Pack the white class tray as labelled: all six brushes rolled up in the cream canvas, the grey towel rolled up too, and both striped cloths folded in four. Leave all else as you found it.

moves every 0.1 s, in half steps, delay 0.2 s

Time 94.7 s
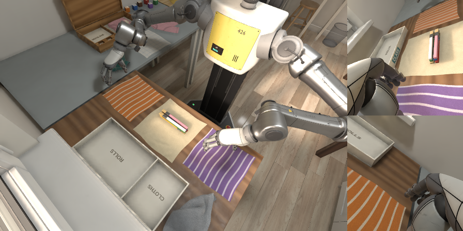C556 R432670421500600500431500427104t509491633i524610636m506612635r488612632e456646525 L556667324500600500600500492104t509510633i525388635m507388636r489387631e669618321

R498502506i501502499r500498500 L433486544500476500500t500499500i500503500m500502500
R498502506t500507501m500498500r500496500 L431488545500476500500t499501500i500502501m500500499r500504500
R502502507t500501500i500504499r500500499 L433488546499478502500t499497501i500504501m500501500
R502502507t500502499i500502498m500495500r500498500 L436490549497478501500t500499500i500502500m500502500r500503500
R503500505t500502499m500495500r500496500 L438494549498478499500t500499499i500501499m500505500r500503500
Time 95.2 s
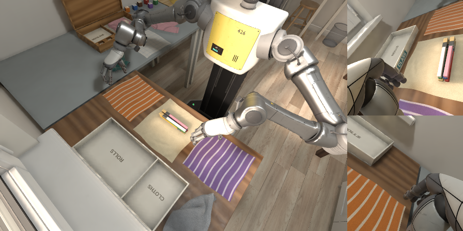C556 R432670422500600500431500428095t510496634i525606637m506609635r489608631e457646526 L539664335500600501599500513098t509505635i525392636m507390635r489393631e649632315

R503500505t501504500i500498499m500495500r500495500 L437496551500480500500t500501499i500497498m500505500r500504500
R503502505t501504500i501498498m500495500r500495500 L434498554499480502500t500499499i501500498m500505500r500504500
R503502505i501505498m500499500r500498500 L433500558499478502500t501497500i501502498m500505500r500504500
R503502505t500507501i500504499m500499500r500498500 L430502561500478500500t501496500m500505500r500504500
R503504505t500502500i500503499m500497500r500497500 L427502565500478500500t501496500i500504499m500505500r500505500
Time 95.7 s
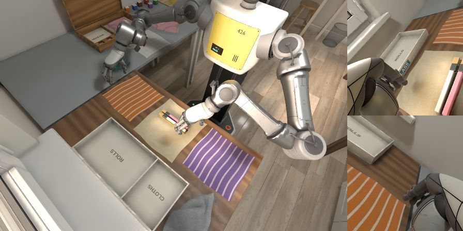C556 R432671423500600500431500428086t510501634i525603636m506602635r489603631e458646527 L521664349500600500594500533088t510502634i525399637m507397635r489398631e618643315

R503504505t501504500i500496499m500495500r500495500 L423504568499478502500t501496500m500505500r500505500
R502504507i500493499m500495500r500495500 L423506570499478502500t501495500i500504500m500505500r500505500
R503502505t501503500i500492500m500495500r500495500 L423508570500478500500i500504500m500505500r500504500
R503502505t501504500i500491500m500495500r500495500 L423510568500478500500t501495500i500504500m500505500r500505500e390498555
R504504506i500490500m500495500r500495500 L427510565499478502500t501496500i500504500m500505500r500504500e399472545
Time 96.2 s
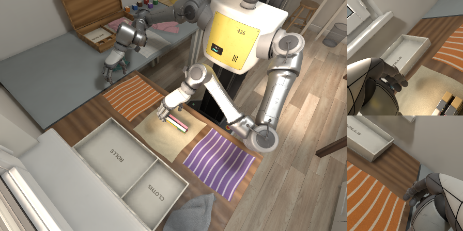C556 R432673425500600500431500428076t511506634i525600635m506596635r489597631e459646529 L499666367500600501585499553074t511495634i525405636m506405635r489406631e584648327

R504506506t501504500i500495500m500495500r500495500 L429512563499480502500t501496500i500504500m500505500r500505500e407458539
R503506505t501504500i500495500m500495500r500495500 L435512559499482502500t501496500i500504500m500505500e416462544
R503506503t501504500i500495500m501495500r500495500 L440512554499484502500t501496500i500505500m500505500r500504500e428458540
R505506504t501504500i500495500m501495500r500496500 L449514547499488502500t501495500i500505500m500503500e437448532
R505506504t501504500i500496500r500497500 L457514541502490501500t501495500i500504500m500502500r500502500e448444525
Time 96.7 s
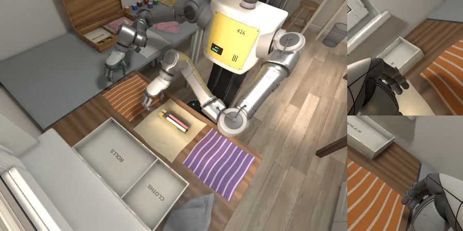C556 R432675426500600500431500428060t512512634i525589635m506588635r489588631e460647530 L480669384500600500573500568060t512489634i525411636m506413635r489413631e559639339

R505506504t500501500i500499500m499500500 L467514531502492501500t500499500i500501500e459452523
R505508504t500505500i500497500m500499500 L476514524t500495500i500503500m500502500e469462519
R505512504t500501500i500499500m500499500 L484516516499498502500t500499500i500501500m500501500e481478513
R504514501t500502500i500499500m500499500 L490520511t500498500i500502500e486484510
R504516501 L493522510i500499500m500499500e489484507
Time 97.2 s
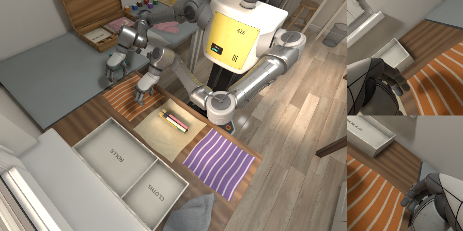C556 R433678427500600500431500428051t513517634i525584635m507585635r489586631e462648531 L470674392501600500569500572051t513483634i525416636m506416635r489414631e549627345

R506518502 L493526510e491494510
R505520504 L495530509e494510511
R503522503 L498532508e499518510
R504524501 L500534506e499518510
R506524502 L501532504
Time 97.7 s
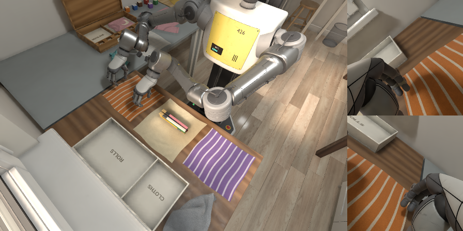C556 R433684428501600500431500428051t513517634i525584635m506585635r489586631e464652532 L468682394500600500569500572051t513483634i525416636m506415635r489414631e547627347

R504514501 L504520501
R502502501
L502498501
L502498501
hold
hold
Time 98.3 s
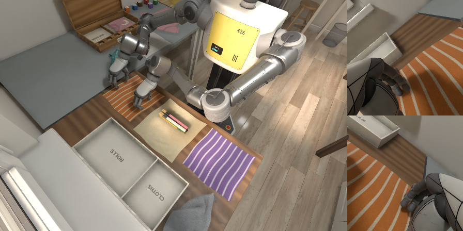C556 R433687428500600500431500428051t513517634i525584635m506585635r489586631e466654532 L468687395500600500569500572052t513483634i525415636m506415635r489414631e547630348

hold
R504498499 L504496499
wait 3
R503502499 L501504498
R501508498 L501510498
R501510498 L501510498
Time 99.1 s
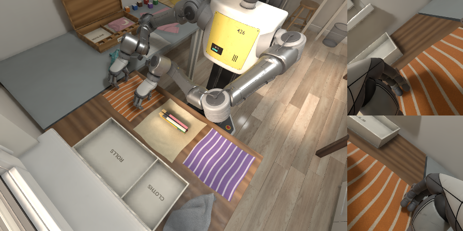C556 R433688428500600500431500428051t513517634i525584635m506585635r489586631e466654532 L468687395500600500569500572052t513483634i525415636m506415635r489414631e547630348

R503508499 L501508498
R504508501 L501508498
R502506501 L503508499
R502504501 L502506501
R503504499 L502504501
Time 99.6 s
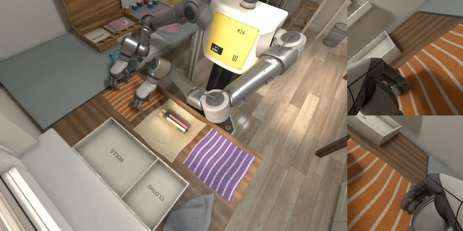C556 R433691427500600500431500427051t513517634i525584635m506585635r489586631e467656532 L467690394500600500569500572052t513483634i525415636m506415635r489414631e547631348

R502504501 L502504501
R502502501
L504500501
hold
hold
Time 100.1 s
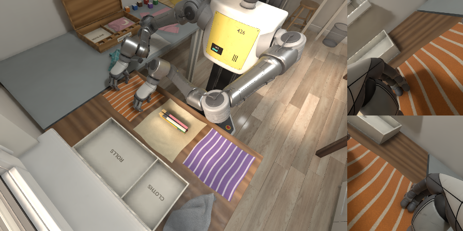C556 R433692427500600500431500427051t513517634i525584635m506585635r489586631e467656532 L467691394500600500569500572052t513483634i525415636m506415635r489414631e547632349

Rt500501500i500498500m500498500r500498500 Lt500498500i500502500m500502500r500502500
Rt500504500m500499500r500495500 Lt500496500i500503500m500501500r500505500
Rt501513498i500493499m500497499r500494500 Lt501488498i499507499m500503499r500506500
Rt501520496i499489498m500494499r500495500 Lt501480496i499512498m500506499r500505500
Rt501518496i499489498m500493499r500496500 Lt501481496i499512498m500507499r500504500
Rt500511498i500493499m500494500r500495500 Lt500488498i500509499m500506500r500504500
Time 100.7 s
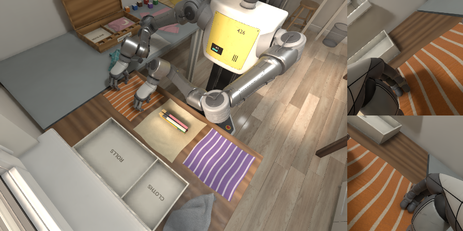C556 R433692427500600500431500427034t515529632i524577634m506581634r489580631e467656532 L467692394500600500569500572035t515471632i524422635m506419634r489420631e547632349

Rt499503500m500495500r500494500 Lt498512503i501496501m500499501r499500500
Rt497485504i501507502m500501501r500501500 Lt498512503i501495501m500498501r499500500
Rt498487503i501505502m500501501r500501500 Lt498510502i501496501m500500501r500501500
Rt498491502m500500501 Lt500501501i500499501m500499501r500503500
Lt500494499i500503500m500501500r500504500
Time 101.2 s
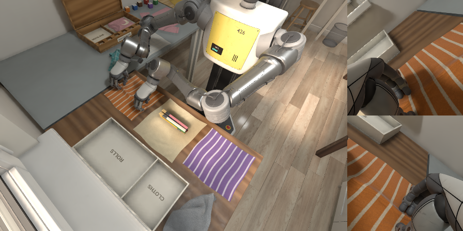C556 R433692427500600500431500428031t515528634i525575635m506576635r489576631e467656532 L468692394500600500569500572033t515472633i525425635m506422635r488423631e547632349

Lt501487497i499506499m500503499
Rt500502500i500498500m500498500r500498500 Lt501484496i499509498m500505499r500503500
Rt500504500m500499500r500496500 Lt501485496i499509498m500505499
Rt501512498i499494499m500497499r500494500 Lt498510503i501497501m500499501r500499500
Rt502519495i499490497m500495498 Lt497513504m500498501r500499500
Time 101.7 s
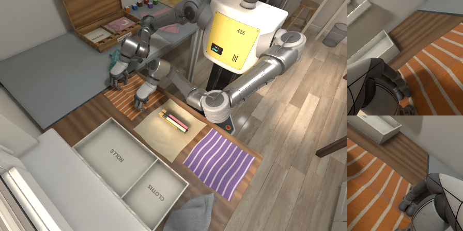C556 R433692427500600500431500427030t515528634i525574635m506575635r489574631e467656532 L467692394500600500569500572010t518457630i524434633m506427634r488428631e547632349

Rt501518494i499490497m500494498r500496500 Li501496502m500500501r500501500
Rt500512496i499493498m500495499 Lt499503501i500497501
Rt499504499m500497500r500498500 L503500499t500494499i500502500r500504500
Rt497484505i501507503m500502502r500503500 Lt501487497i499506498m500503499r500504500
Rt498491504i501504502m500502502r500499500 Lt501483495i499508498m500504499
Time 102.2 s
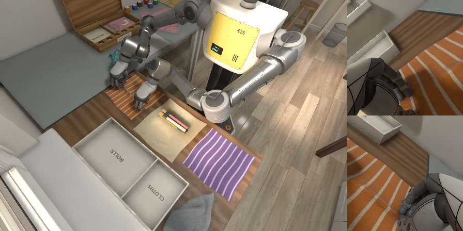C556 R433692427500600500431500428002t518547629i524563633m506567633r489568631e467656532 L467692394500600500569500572023t516467634i525430635m506427635r488429631e547632349

Rt499501500i500499500m500499500r500497500 Lt501484495i499509498m500505499r500502500
Rt501512496i499493498m500497499r500495500 Lt500489496m500504499r500502500
Rt499494502i500502501m500500501r500501500 Lt499495498r500502500
Rt498491503r500501500 Lt499497499i500503499m500503500r500503500
Rr499500500 Lt499497500i500504499
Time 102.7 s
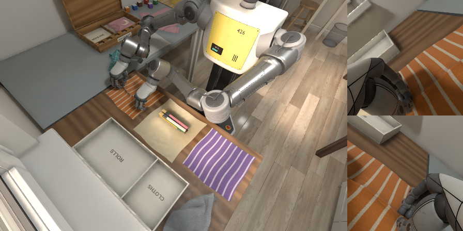C556 R433692427500600500431500428005t518544631i524563634m506567634r489566631e467656532 L467692394500600500569500572000t519449629i524439633m506433633r488434631e547632349

Rt500505499i500497500m500499500r500496500 L502498501t499497500r500502500
Rt501514496i499492498m500496499 Lt499498500r500502500
Rt502519494i499489497m500495498r500497500 Lt497513505i500497502m500499502r501500500
Rt501515494i499491497m500495498r500498500 Li500498502m500502502r500499500
Rt500511496m500496499r500498500 Lt499504502i500499501m500499501r500502500
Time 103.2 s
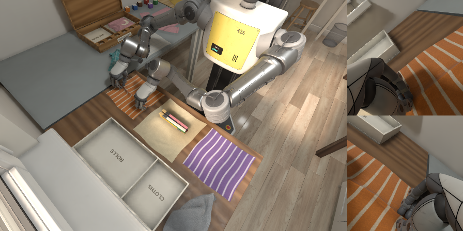C556 R433692427500600500431500428000t518546631i524562634m506564634r489563631e467656532 L467692394500600500569500572000t518452631i524438634m506435634r489437631e547632349

Rt500511495r500498500 Lt501488496i499505498m500502499r500504500
Rt500511495i499492497 Lt502479492i499510496m500505498r500504500
Rt500512495m500497499r500498500 Lt501483493m500505498
Rt500512496r500499500 Lt501488495i499508497
Rt500512495i499491497 Lt500489495
